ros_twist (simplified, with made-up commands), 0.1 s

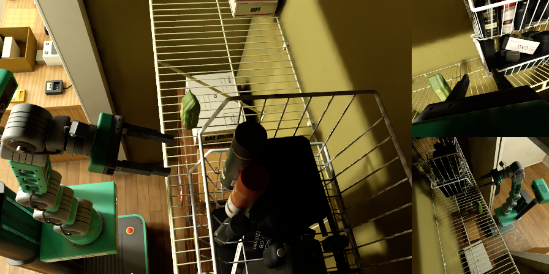R 396 -60 1769, 94 -17 -29, -18 -98 0, 63. Camera 385 -350 2413, 14 44 -89, 99 -14 8

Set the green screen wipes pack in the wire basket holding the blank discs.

twist: {linear: {x: 0.007, y: 0.227, z: -0.019}, angular: {x: 0.03, y: 0.04, z: 0.65}}
gripper: {position: 0.063}
